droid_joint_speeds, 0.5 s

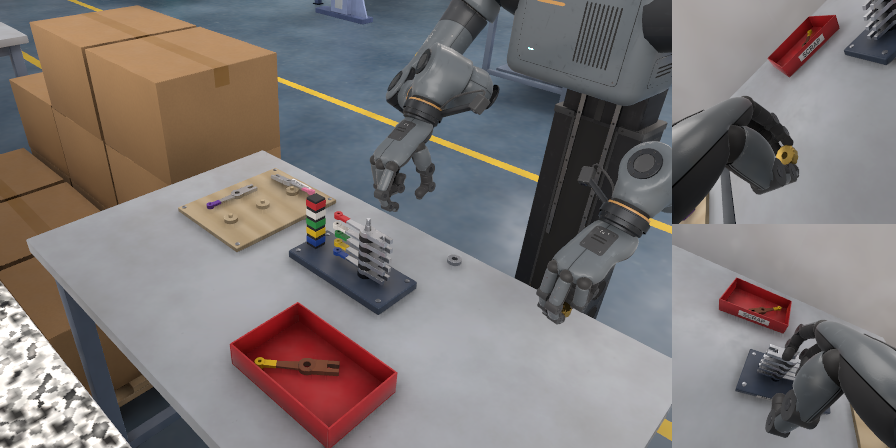R joints 30 18 -45 113 9 -92 67, 540 12 142, -2 20 -98, 99 -10 -4, 28, tips 17 16 108, 27 76 109, 6 44 75, -13 40 66. L joints 78 95 -122 131 9 -36 99, 475 279 76, 1 0 -100, -100 4 -1, 21, tips 16 -27 123, 25 -65 125, 6 -64 125, -14 -42 56. Torso joints 690. Base. Camera 1130 561 619, -53 -65 -55, -78 62 2

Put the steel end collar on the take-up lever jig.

[-0.14, -0.03, -0.62, 0.08, -0.47, -0.23, 0.24, 0.71, 0.000, 0.000, 0.000, 0.000, 0.000, 0.000, 0.000, 0.000, 0.000, 0.000, 0.000, 0.000, 0.00, 0.00, 0.00, 0.00, 0.00, -0.01, 0.00, 0.93, 0.000, 0.000, 0.000, 0.000, 0.000, 0.000, 0.000, 0.000, 0.000, 0.000, 0.000, 0.000, 0.000, 0.000, 0.000, 0.000]
